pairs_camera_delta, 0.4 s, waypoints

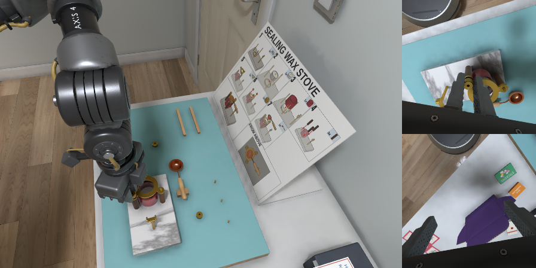R -61 300 142, -4 63 78, 28 -74 61, 110. L -156 128 592, -4 63 78, 23 -75 62, 15. Base. Camera 663, 4 -63 -78

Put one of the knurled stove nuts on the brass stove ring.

R: position x=+0 y=+0 z=+0 rotation rx=+0.1 ry=-0.4 rz=+0.2 | L: position x=+0 y=+1 z=+1 rotation rx=-0.2 ry=+2.6 rz=+3.3 grip=-6 | base forward=+0 left=+0 turn_left=+0.0
